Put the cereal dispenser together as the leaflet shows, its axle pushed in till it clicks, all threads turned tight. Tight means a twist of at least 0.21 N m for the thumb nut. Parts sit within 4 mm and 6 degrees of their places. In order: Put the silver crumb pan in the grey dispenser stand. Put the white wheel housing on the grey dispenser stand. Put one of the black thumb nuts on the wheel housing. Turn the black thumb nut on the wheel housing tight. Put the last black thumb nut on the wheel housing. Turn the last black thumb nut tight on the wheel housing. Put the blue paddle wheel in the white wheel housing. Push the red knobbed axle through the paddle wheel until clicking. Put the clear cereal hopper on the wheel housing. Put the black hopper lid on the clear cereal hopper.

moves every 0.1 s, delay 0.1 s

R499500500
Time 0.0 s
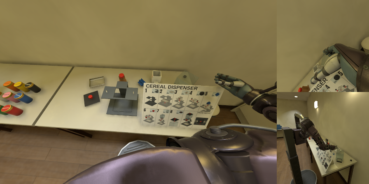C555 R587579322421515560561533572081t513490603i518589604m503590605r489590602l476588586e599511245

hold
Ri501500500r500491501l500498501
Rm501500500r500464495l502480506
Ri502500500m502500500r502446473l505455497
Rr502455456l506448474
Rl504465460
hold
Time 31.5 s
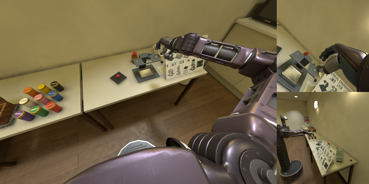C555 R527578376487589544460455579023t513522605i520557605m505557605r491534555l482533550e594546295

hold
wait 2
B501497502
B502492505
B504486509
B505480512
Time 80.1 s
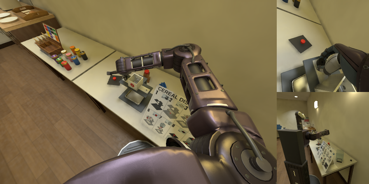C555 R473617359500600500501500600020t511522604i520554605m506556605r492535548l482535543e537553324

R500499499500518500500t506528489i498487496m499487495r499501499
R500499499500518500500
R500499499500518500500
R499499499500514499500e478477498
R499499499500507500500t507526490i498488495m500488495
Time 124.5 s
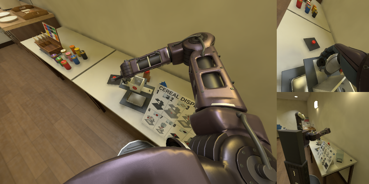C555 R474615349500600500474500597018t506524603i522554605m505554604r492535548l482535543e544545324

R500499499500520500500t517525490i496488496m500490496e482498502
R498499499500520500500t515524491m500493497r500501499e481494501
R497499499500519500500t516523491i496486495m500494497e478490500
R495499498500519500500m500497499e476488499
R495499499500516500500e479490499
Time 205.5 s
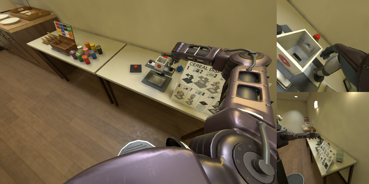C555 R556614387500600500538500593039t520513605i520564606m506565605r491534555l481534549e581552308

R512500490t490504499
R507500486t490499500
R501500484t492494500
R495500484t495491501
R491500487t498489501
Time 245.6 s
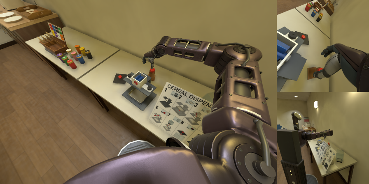C555 R514607380506600505441499581060t512503604i520575606m505575605r492533556l482532550e572552314

R521530537498513504500
R519528534498512503500
R515522526499509502500
R510515518499506501500
R505508509
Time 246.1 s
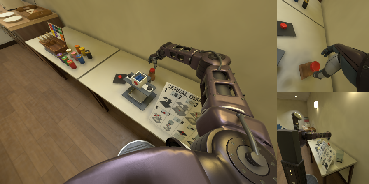C556 R524621397500600500458500591060t512503604i520576606m505575605r492533556l482532550e561561318

hold
R499499499501501500500
R499498499
hold
R499504499
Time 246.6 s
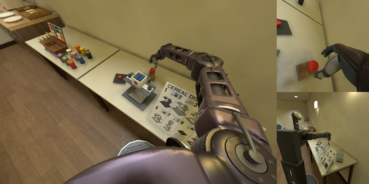C555 R525623399500600500460500592060t512503604i520576606m505575605r492533556l482532550e560562319

R499513498
R499520498
R499522498
R499519499501499500500
R500516499
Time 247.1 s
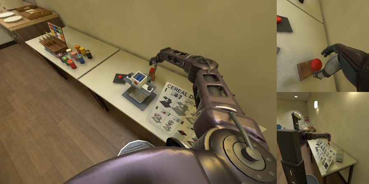C555 R525631399500600500460500592060t512503604i520576606m505575605r492533556l482532550e557568318

R499511498
R499505498
hold
hold
hold
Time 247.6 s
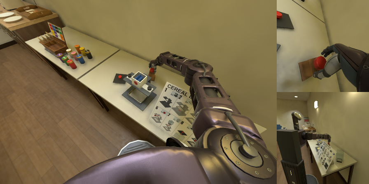C555 R525635399500600500459500591060t512503604i520576606m505575605r492533556l482532550e556570318

R499499499500501500500t500505500i500496500m500495500
hold
R499499499500500500500t500505500m500495500
R499499499500498500500t500504500i500496500m500495500
R499499499500499500500t500504500i500496500m500495500
R499499499500501500500t500504500i500496500m500495500
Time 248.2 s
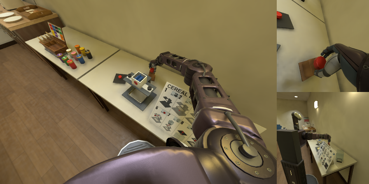C555 R525635399500600500459500591047t512509605i520570606m505568605r492533556l482532550e556570318

Rt500504500i500496500m500495500
R499499498500499500500t500504500i500495500m500495500
R500499498500499500500t500504500i500495500m500495500
R500499498500501500500t500504500i500494500m500495500
Rt500499500i500494500m500500499
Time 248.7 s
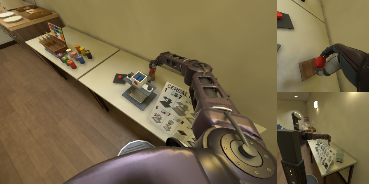C555 R525635399500600500460500592037t513513605i520563606m505562606r492533556l482532550e556570318

R499498499i500494500m500501500
R500493499500499499500t500509499i500496499m500495499r500500499
R499486499t502525495i499491498m500488497r500500498l500501499e504489501
R499479499t503531492i498489497m500486496r500500497l501500498
R499474499t503528492i498488496
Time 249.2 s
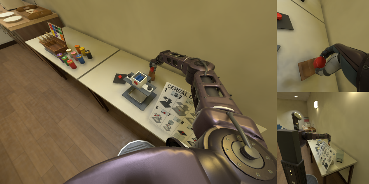C556 R525631399500600500459500591034t513514605i520561606m505561605r492533554l482533549e558566319

R500468498t503529492i498485496m499485495r500500498l501501498
R500463498r500500498l501500498
R499459499t502529491i498484496m499484494r500500498
R499459499t502531490r500500498l500500498
R499459499r500500498l500500498e506478498
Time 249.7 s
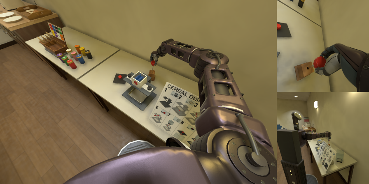C555 R525612399500600500459500591033t513515605i520560605m504560605r492533551l483533546e562557318

R499459498t502532489r500500498
R499459498i498483495m500484494r500501498l500501498
R499460498t502533489m500483494
R499460499t502533488
R499459499t502534488i498482495m500483493r500501499l500501499
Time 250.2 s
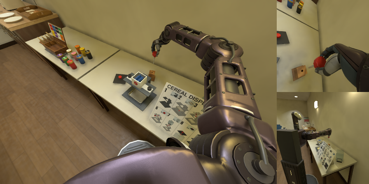C555 R525593399500600500459500591033t513515605i520561605m504560605r492534548l482534543e564548318

R499459499t502535487m500482493
R499461499
R499466498t503536486i498481494r499501499e496483499
R499473498m501481492e496486499
R499484499t503537486i498480494e497493499
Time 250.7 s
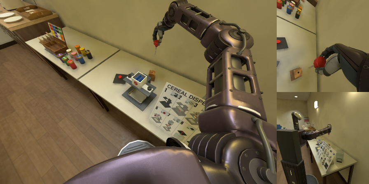C555 R525574399500600500459500591033t513515604i520561605m504561605r491535547l482535543e562539318

R499494499e498496500
Re500498499
hold
hold
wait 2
B494501504
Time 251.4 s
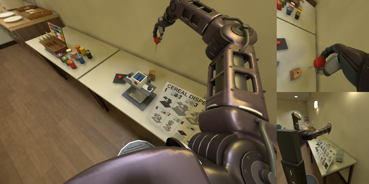C555 R525573399500600500459500591033t512515605i520560605m506561605r491536547l482535543e562538318

B483502511
B470503520
R500495493501500500500 B459504527
B450504533
B444505537
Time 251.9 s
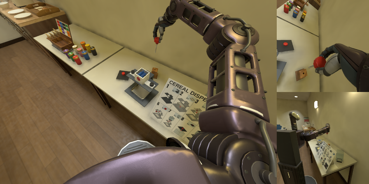C556 R525572398500600500459500591033t512515605i520560605m506561605r491536547l482535543e562537314

R499501501t505537485r500501500 B438505541
B436505542
B435505543
B439505541
B445504537
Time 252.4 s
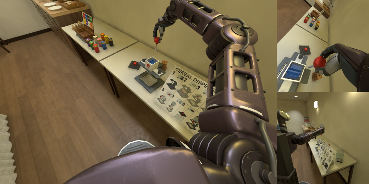C555 R525572399500600500459500591033t513515604i520560605m506561605r491536547l482535543e561538316

R499501501 B451504533
B460503527
B471503520
B483502511
hold
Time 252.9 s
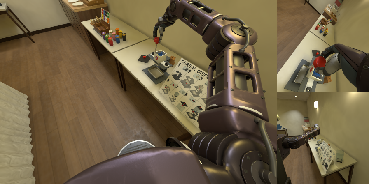C555 R525572399500600501459499591033t513515604i520560605m506561605r491536547l482535543e562538318

hold
R496504501500498496500 B500500500
R492507498500495491500
R486509494500491485500
R483513493499489480500
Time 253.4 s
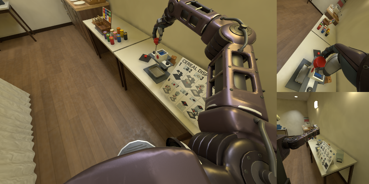C556 R523575399508600500455503589033t513515604i520560605m506561605r491536547l482535543e559537318

R482517495499488477500
R482518496499487477500
R482518494499487477500
R482518493499487476500
R482518493500487476500
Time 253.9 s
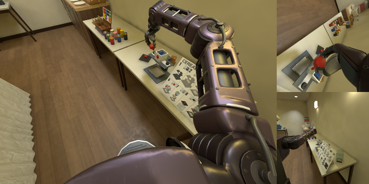C556 R516584396547588505442526577033t513515604i520560605m506561605r491536547l482535543e546538322

R482518494500487476500
R482519494499487477500e468504504
R483519494499487477500
R484520494499487476500
R485520494499487476500
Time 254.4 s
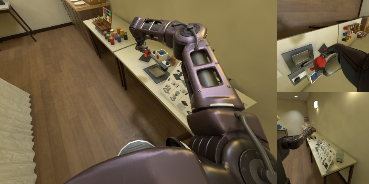C555 R509593395576562519442552563033t513515604i520560605m506561605r491536547l482535543e531541324

R488522494499487476500
R491522495499487477500
R494524496499486477500
R497524497500487477500
R500524497500487477500
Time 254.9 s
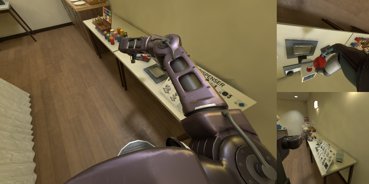C555 R505604393588527538456575550033t513515604i520560605m506561605r491536547l482535543e519551323

R502523498499488479500
R506518501499491483500
R510513504500493487500
R513507507500496492500e506515499
R514504507500498497500e511512501
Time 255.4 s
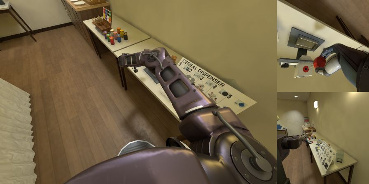C555 R508613395585500553473586543033t513515604i520560605m506561605r491536547l482535543e516560322

R510501504
R503499501
hold
hold
hold
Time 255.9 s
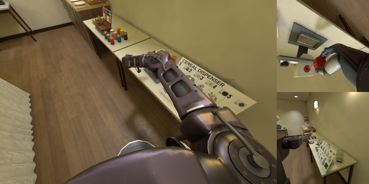C555 R511613397584499554474587543033t513515604i520560605m506561605r491536547l482535543e518561322

R501498499500499500500
R502497498
R504496499500499500500
R504497500500499500500
R504499501i498481494m498480491
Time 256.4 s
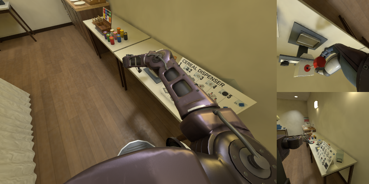C555 R512612397584499555473587542033t513515604i520560605m506561605r491536547l482535543e521560323

R505499502
R505499502
R504499502
R504499501
R504499501
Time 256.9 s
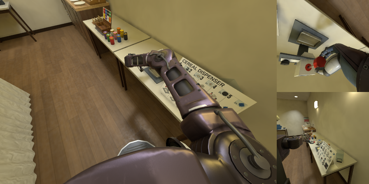C555 R515612399583499555473587542033t514515604i521560605m505560605r491536547l482535543e522560323

R504499502
R504499502
R504499502
R505499502
R505499502
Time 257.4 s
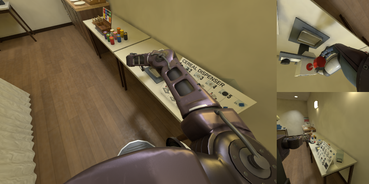C555 R517612400583499555473587542033t514515604i521560605m505560605r491536547l482535543e523560323

R505499502e505505500
R504499502
R504499501
R504499501
R504499502
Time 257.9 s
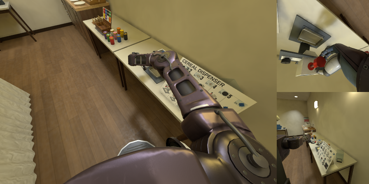C556 R520612402584500555473587542033t514515604i521560605m505560605r491536547l482535543e525561323

R505499502
R505499502
R505499502
R504499502
R504499501
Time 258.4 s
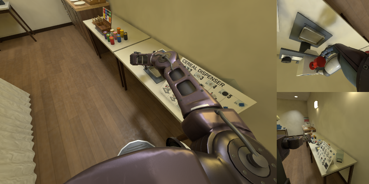C555 R522612404583499555473587542033t514515604i521560605m505560605r491536547l482535543e526562323

R504499501
R505499502
R504499502
R504498501
R502498501
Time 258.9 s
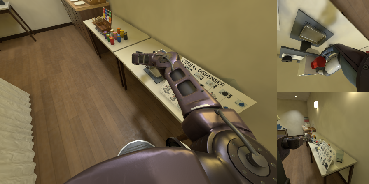C555 R525612405583499555473587542033t514515604i521560605m505560605r491536547l482535543e527562323

R501499500
R501499500
R502499500
R502499500
R501499500
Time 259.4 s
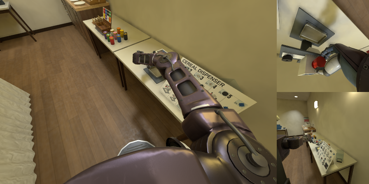C555 R526612406583499555473587542033t514515604i521560605m505560605r491536547l482535543e527563323

R501499500
R501499500
R501498500t502537486i496481494m500481492
R502498500
hold
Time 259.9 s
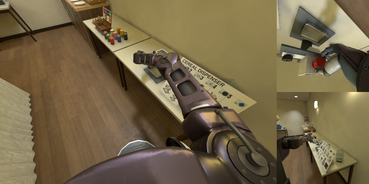C555 R527612406583499555473587542033t514515604i521560605m505560605r491536547l482535543e527563323

R503499500
R503498501
R503498501
R500499499
hold
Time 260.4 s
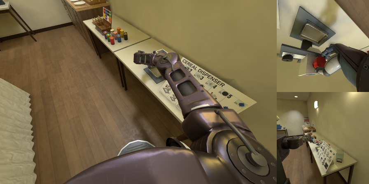C555 R528613407583499555473587542033t514515604i520560605m506560605r491536547l482535543e527563323

hold
R500498499
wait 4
R499498499
hold
R499499499
R499498499
hold
hold
hold
Rt501537486
R499499499
hold
hold
hold
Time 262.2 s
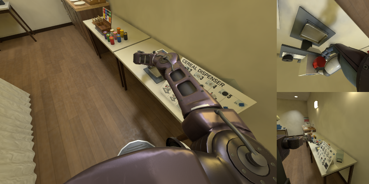C555 R527613406583499555473587542034t514515605i520561606m506561605r491536547l482535543e527563323

hold
R499498499t500520496i499490498m500490497
Rt500501500i500499500m500499500
Rt500498500i500502500m500502500
R499498499499500500500t500496500i499504500m500504500
Rt499491499i499510499m500510499r500500501l500500501
R499499498500500500500t499487499i499516499m500516499r500498505l501498502
R494499495501500500500t499492500i500511500m500510500r500499503l500498504
R488499491t499497500i500504500r500498505l500499503
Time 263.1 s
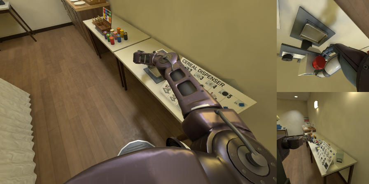C555 R527612406583500555473587541058t513504604i520574605m506574605r491535550l482534544e527563323

R479498486500500501500r500499504l500500502
R475496481498500504500t500502500r500499504l500501503
R477489476494499512500m499499500r500500502
R483481471490498521500r500500501l500500501
R490475471487498527500r500500501l500500501
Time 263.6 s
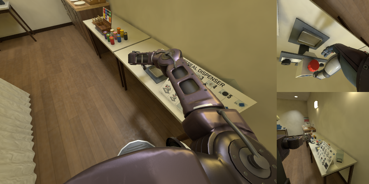C556 R517610397582512556462585537059t513504604i520575605m505575605r491534555l482534549e534554324

R494474472485498529500e548470495
R496473474485498530500
R496473474485498529500
R496474474485498529500
R496475474485498530500
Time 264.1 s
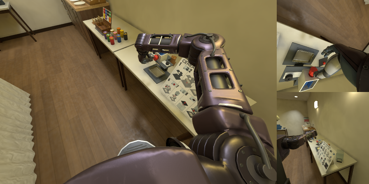C555 R513599384561563549423562515059t513504604i520575605m505575605r491534556l481534549e557544320

R497475474485498530500
R498476475486498530500
R498476476485498530500
R498477476485498530500
R497477475485498529500
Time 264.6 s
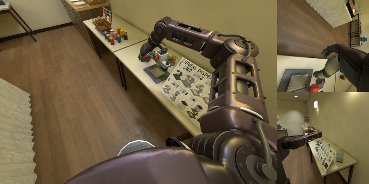C555 R510588371517594530402517500059t513504604i520575605m505575605r491534556l481534549e573547313

R497478475485498529500e523510484
R498479476486498530500e521511485
R498481478487498528500
R499484482489499522500
R498488486491499516500
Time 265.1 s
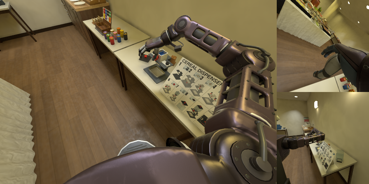C555 R507577358468595506405468498059t513504604i520575605m505575605r491534556l481534549e583553306

R498494492495499509500
hold
hold
hold
hold
hold
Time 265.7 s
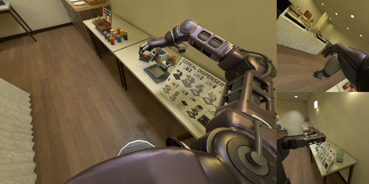C555 R507575355458591500409458500059t513504604i520575605m505575605r491534556l481534549e584554305

R499501498
hold
R499500499
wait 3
Rt500499500i500502500m500501500
Rt500494500i499506500m500505500r500498510l501498505
Rt500489500i499510500m499510500r499507532l501499522
Rt500487499i498510500m499513500r498535546l498519539
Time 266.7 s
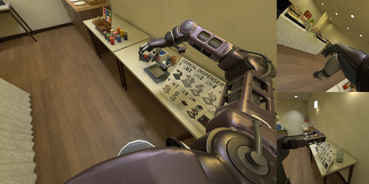C555 R507575355458591500409458500069t513499605i519581605m505579605r492531567l482531556e584554305

Rm499511500r498558535l493548534
Ri499504499l494554516
Rr500524501l496537499
Rr500509499l500516494
hold
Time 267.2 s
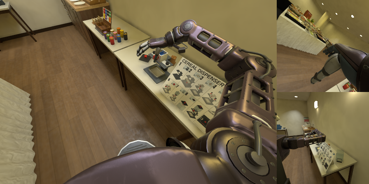C555 R507575355458591500409458500081t513490603i518589604m504590606r489587603l476585587e584554305

Rl500502499 B496494499
B489485497
B481474495
B475465493
Rl500501500 B469457491
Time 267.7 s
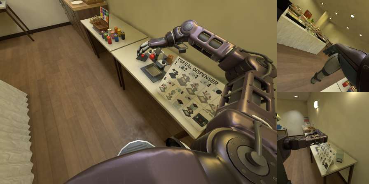C556 R507575355458591500409458500081t513490603i518589604m504590606r489590603l476587586e586554304

B465452490
B463451489
B463450489
B465452490
B469457492
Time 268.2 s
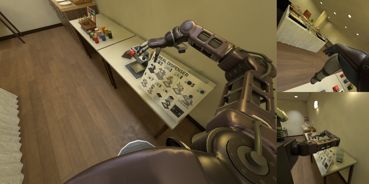C555 R506575355458591500409458500081t513490603i518589604m504590606r489590603l476587586e584554305

B472462492
B479470494
B486481496
B494492498
B499495499
